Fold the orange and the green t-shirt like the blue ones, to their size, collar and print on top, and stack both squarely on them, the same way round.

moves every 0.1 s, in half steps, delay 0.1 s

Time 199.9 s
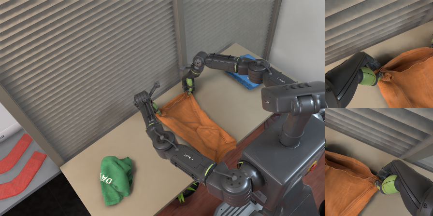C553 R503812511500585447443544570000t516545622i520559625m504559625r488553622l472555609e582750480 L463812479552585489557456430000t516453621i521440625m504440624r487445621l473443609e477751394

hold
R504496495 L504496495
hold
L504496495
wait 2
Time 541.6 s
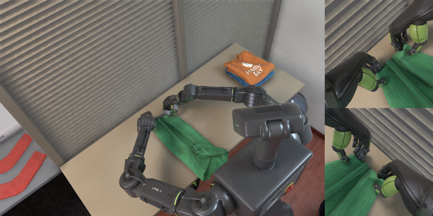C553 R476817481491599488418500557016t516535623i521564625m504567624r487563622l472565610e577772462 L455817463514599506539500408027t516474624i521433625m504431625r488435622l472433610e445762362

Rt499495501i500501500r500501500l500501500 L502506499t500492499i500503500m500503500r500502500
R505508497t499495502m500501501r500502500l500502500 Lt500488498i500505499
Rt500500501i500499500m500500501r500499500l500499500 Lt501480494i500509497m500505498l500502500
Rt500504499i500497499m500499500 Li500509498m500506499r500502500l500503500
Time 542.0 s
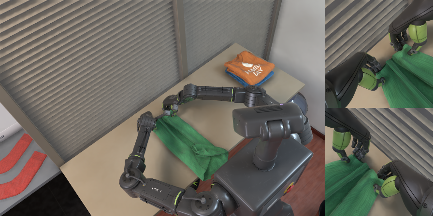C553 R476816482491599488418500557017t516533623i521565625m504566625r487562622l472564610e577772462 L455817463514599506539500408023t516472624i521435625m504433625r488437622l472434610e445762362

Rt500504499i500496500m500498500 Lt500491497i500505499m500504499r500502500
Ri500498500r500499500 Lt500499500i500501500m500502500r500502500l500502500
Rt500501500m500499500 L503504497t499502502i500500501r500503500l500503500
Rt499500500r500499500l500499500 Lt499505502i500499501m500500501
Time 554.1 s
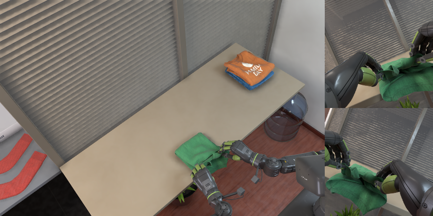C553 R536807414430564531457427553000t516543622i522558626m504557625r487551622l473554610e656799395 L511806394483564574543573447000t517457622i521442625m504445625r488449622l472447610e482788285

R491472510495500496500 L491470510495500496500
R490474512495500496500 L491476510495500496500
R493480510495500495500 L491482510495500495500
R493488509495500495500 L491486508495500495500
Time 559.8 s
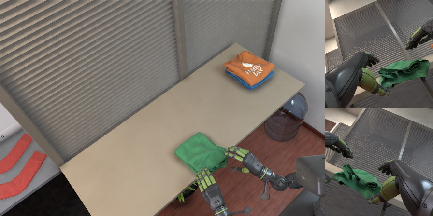C553 R544813406419538545474409531088t515495624i521599625m504598625r487599622l473597606e663802383 L517813385473538588525591468089t515505625i521401625m504402625r487401622l472403606e489795278

R501516498509500507500l500504498 L503516497509500507500t500503499i500497500
R498514499507500506500t501496499i500504499m500505500r500505500l500504498 L499514502507500506500t500505499i500495499m500495500r500494500l499495497
R494510507505500505500 L493510509505500504500m500496500
R488508513503500503500l500502499 L487508515505500504500
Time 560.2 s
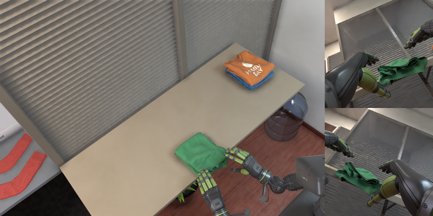C553 R544817406418532547478406526096t515490624i522604625m504604625r487605622l472603603e661803383 L517817385471533590521594473096t515510624i521396625m504396625r487395622l473401605e491797280

R484506520503500503500 L482506520
R481504522 L481502522501500502500
R481500522502500501500 L481500522
R484498518 L484496518
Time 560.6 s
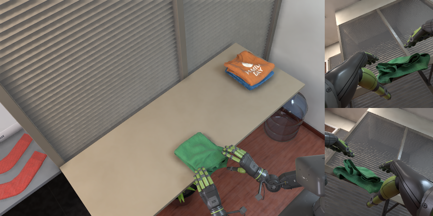C553 R540818411417529547480405524096t515488623i522606624m504606625r487607622l472605602e657804385 L514818389470530591519595475096t515512623i521394624m504394625r487393622l473399604e491797283

R487496515 L487494515
R491494510 L491494510
R494494507 L494496507
R496490507498500499500 L495492505
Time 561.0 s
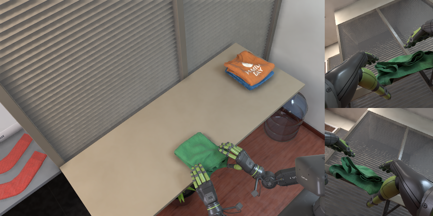C553 R537818414417529547480405524096t515488623i522606624m504606625r487607622l472605602e654804387 L511818393470529591519595475096t515512623i521394624m504394625r487393622l473399604e491797285

R494482507497500497500 L496486505499500498500
R494478507497500497500 L496482505e489490503
R496478505495500496500 L497482503497500497500
R499480504493500494500 L497482503495500496500
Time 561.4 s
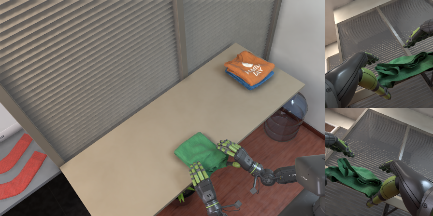C553 R536815416417531547479406525096t515488623i522606624m504606625r487607622l472605602e654804388 L510816394471530591520595475096t515512623i521394624m504394625r487393622l473399604e490796285

R498482499493500494500 L498484501495500496500
R498484499495500495500t500501500i499499500m500499500r501499500l500499500 L498486499495500496500t500499500i500501500m500501500r500502500
R500488500493500494500e503504488 L500488500495500495500
R499492502493500494500t499505501i500496501m500496500r500491500l500494503 L500488500495500495500t500497501i500502501m500503500r500503500l500499499
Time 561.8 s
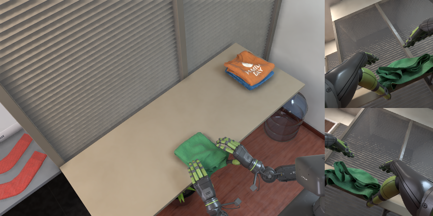C553 R535812417419537545475408530096t516488623i521605624m504606625r487606622l472604602e655804387 L509813395472535589523593471096t515512623i521395624m504394625r487393622l472399604e488794285

R500494500493500496500t499502501i500499501m500498500r500498500l500499501 L500488500495500496500
R499492502493500496500t500503501i500497501m500497500r500498500l500499501 L498490499495500496500t500495502i500505501m501500500r500507500l500503501
R499494502493500494500r500501500l500499500 L498492499497500497500t500492502i500507501m500501500
R498494499493500494500t500504501m500499500r500495500l500496502 L500494500497498497500t500498501i500502501l499500500
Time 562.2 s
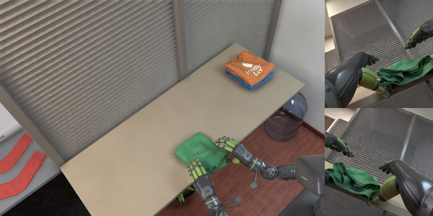C553 R535811417420543543471411536096t515491624i521602625m504603625r488602622l472602604e656804386 L509811395473540588526591467096t515509624i521398625m504396625r487398622l473402606e487793284

R498494499493500494500t500509502i500496501m500498500r500495500l500496502 L500492500495500495500t500493501i500502501m500504500r500502500
R500496500493500494500t500505500i500495500m500495500 L500492500495500495500t500485502i500507502m500506501l499498499
R499496502493500494500m500495500l500501500 L500494500495500496500t500474502i499513502m500508501r500501500
Rt500499499i500501499m500499500r500497500l500498501 L502496501497500497500t501473500i499511501m500507500r500501500
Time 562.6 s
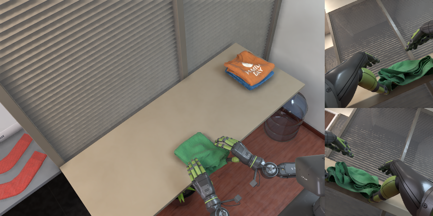C553 R534810418423549540467415540085t515499626i521597626m504600625r488597622l472597606e656804386 L508810396474544586529589464083t515500626i521405627m504400626r487403622l473405607e486792284

Rt500510501i500496501m500496500r500495500l500496502 Lt501478499i500507500m500505500
Rt500499500i500499500m500499500r500501500l500499500 Lt501480498i500502499m500503500r500502500l499498499
R500498500m500499500r500502500 Lt500487498i500498498m500502500r500503500l499499500
R500498500498500499500t500495499i500502499 L500498500t499518498i501492496m500506499r500509500l499503501
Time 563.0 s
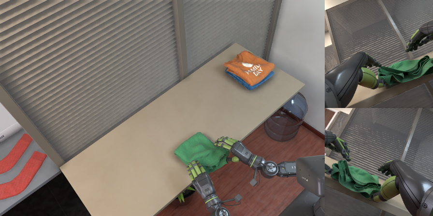C553 R534810418423551539466416542077t515503625i521594626m504596625r488594622l473594607e656804386 L508810396475546585531587462046t516476626i520421629m504407626r487404622l473407608e486792284

Lt499530499i501486497m500496499r500499500l499496498
Lt499525499i501485498r500496500
Lm500494500l500496499
Lt499509499l500498500
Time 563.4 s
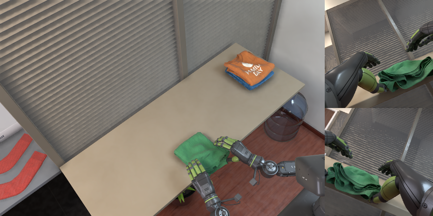C553 R534810418424551539466416542083t515498624i521596625m504596625r488596622l473593608e656804386 L508810396475545586530588463073t516494625i521407626m504406625r487405622l472405607e486792284

L501502498498500499500t499510498
Lt499512498
Rt500503500i500498500m500499500r500494500l499498501 L503502497t500503499m500501500r500505500l500504502
R503496497t500508501i500495501m500498500 L504502495t500497500i500503500m500503500r500506500
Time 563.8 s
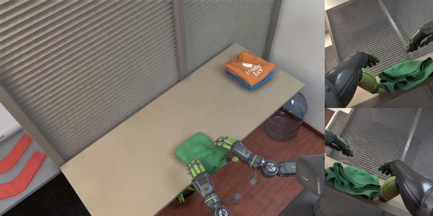C553 R534810418424551539466416542083t515498624i521596625m504596625r488596622l473593608e656804386 L508809396475545586530588463077t516496625i521404626m504404625r487404622l472404607e486792284

R504494495t500501500i500499500m500499500 L504502495t500490500i500506501m500505500l500503501
R504494495t500509500i500495500m500497500r500497500l500499500 L504498495t500482499i499511501m500507500r500503500l501502501
Rt500502499i500497499m500495500 Lt500482498i499511500m500507500r500503500l500503501
R501496498t500503500i500496500m500495500l500499500 L501494498t501486498i500510499m500508500r500506500l500505501
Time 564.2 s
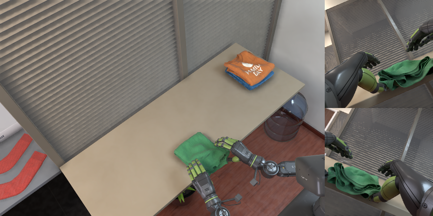C553 R535810417423551539466416542075t515503625i521592626m504594625r488590622l472591609e656804386 L509810395475546585530587462061t515486625i521411627m504409625r487410622l472408608e486792283

R501498498t500502500i500495500m500495500r500497500l500497501 L500496500t499512500i501498499m500503500r500503500l500503501
R499500498m500495500 L500500500t499516501i500497499l500501500
R499504498t500504500i500495500m500495500r500495500l500495500 L502504501t499511501i500500499m500502500r500503500l500503500
R499504498t500504500m500495500 L502504501i500502500
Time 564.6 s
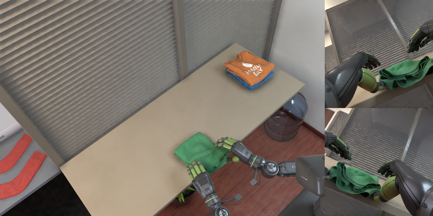C553 R534810417424551539466416542064t515507625i521586625m504587625r488587622l473588609e656804386 L508810395475546585531587462056t515486624i521415626m504415625r487414622l472412610e486792283

Ri500495500m500495500r500495500l500496500 L501504498i500501500m500501500r500506500l500505500
R499502498t500504500m500496500 L501504498t501493500i500503500m500501500r500505500l500505500
R499504498t500504500i500495500m500495500r500495500l500495500 L500504500t500496500i500505500m500505500r500504500l500503500
R499504498t500504500 L502502501t500496500i500505500r500503500l500502500
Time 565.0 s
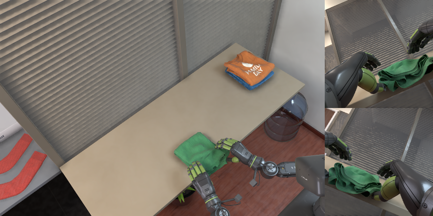C553 R534811417424551539465416542054t515511625i521580625m504581625r488581622l473583609e656804386 L508811396475546585531587462055t515487625i521418625m504417625r487420622l472419610e486792283

R501504496t500504500i500495500m500495500r500495500l500496500 L502502499t500496500i500505500m500505500r500504500l500504500
Rt500504500m500496500l500497500 L503504497i500504500m500505500
R503502497t500504500i500495500m500495500r500495500l500495500 L503504497t500493499i500504500m500502500r500505500l500505500
R503504497t500505500 L503502497t500497500i500504500m500504500
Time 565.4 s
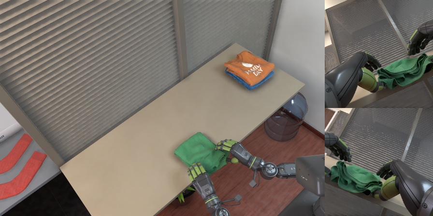C553 R534812417423551539466416542044t515516625i521575625m504575625r488576622l473578609e655805385 L509812396475546585531587462043t515482625i521424625m504424625r487424622l472423610e487793284

R504504495t500505500i500495500m500495500r500495500l500495500 L501502496t500496500i500504500m500505500r500505500l500504500
R504504495t500505500 L501504496t500497500i500504500m500505500l500503500
R503504497t500505500i500495500m500495500r500495500l500495500 L503504497t500496500i500504500m500505500r500505500l500504500
R503504497t500505500 L503504497t500496500i500504500m500505500l500504500
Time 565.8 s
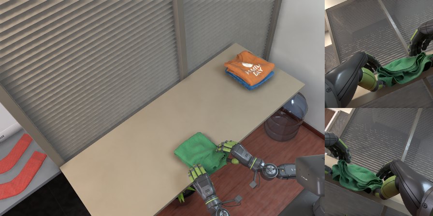C553 R534813416424551539466416542033t515522625i521570625m505570625r488570622l473572609e656805384 L509813395475546585531587462033t515477624i521429625m504429625r487430622l472428610e487793283

R503502497t500505500i500495500m499495500r500495500l500495500 L503504497t500496500i500504500m500505500r500505500l500505500
R504502495t500505500 L504504495t500496500i500504500m500505500
R504502495t500506500i500495500m500495500r500495500l500495500 L504504495t500496500i500504500m500505500r500505500l500505500
R503504497t500505500m500496500 L503504497t500496500i500504500m500504500
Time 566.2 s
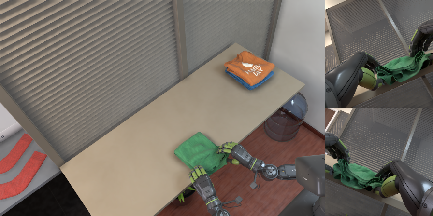C553 R535814416424551539465416542022t515528625i521564625m504565625r488565622l473567609e656805384 L509814395475546585531587462023t515472624i521434625m504435625r488435622l472433610e488794283

R503502497t500511497i500494498m500497499r500493500l500494500 L503502497t500496500i500504500
Rt501520493i500489497m500494498r500493500l500494500 Lt500491498i500505499m500503499r500505500l500505500
Rt501517494 Lt501482494i500509497m500506498r500505500l500506500
Lt502478491i500511496m500507497r500505500
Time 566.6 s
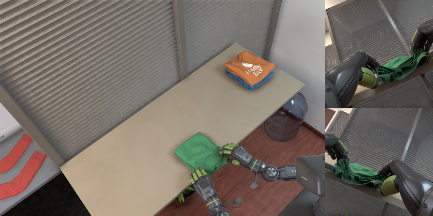C553 R535815415423551539466416542008t516537623i521559624m504561625r488559622l473561609e656805383 L510815394475546585531587462014t515468624i521439625m504439625r488439622l472437610e488794283

Rt501515494i499490497m501495499r500498500l500498500 Li499510497m500506498
Rt502519492i499488496m501494498 Lt502482492i499511496
Rt502522490i499486495m500493497l499498500 Lt502480491i499513495m500506498r500501500l500501500
Rt503524489i500485494m500493497r500498500 Lt502479491i500514495m500507498r500502500l500502500
Rl500498500
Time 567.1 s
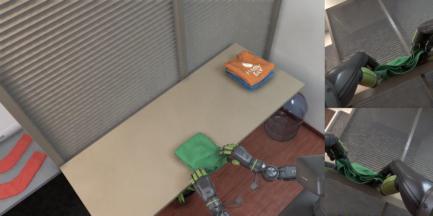C553 R535815415423551539466416542003t516539623i520558625m504558624r488554622l472556609e656805383 L510815394475546585531587462002t516460622i521442625m504443624r487445622l472443610e488794283

Rm501492497 Lt502478490i499515495m501507497r500502500l501502500
Rt502524489 Lt502477490m501508497
Rt502525489i498484494m500492497r500499499 Li499516494r500502500l500502500
Rl500499500 Li499516494m500508497
Rr500499500 Lt502476489i499517494l500502500
Rt502526488i499483493m501491496r500498500l500499500 Lm500509496r500501500
Li499517493
Lt502475488m501509496r500501500
